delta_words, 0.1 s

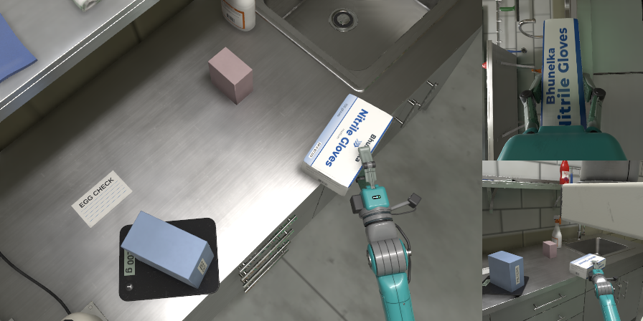R 240 1042 422, -14 1 99, 1 100 -1, 64. Camera 1985, -4 93 37, 100 4 0

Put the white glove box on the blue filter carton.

R left 3 up 12 near 2 tipaway 0 close 10
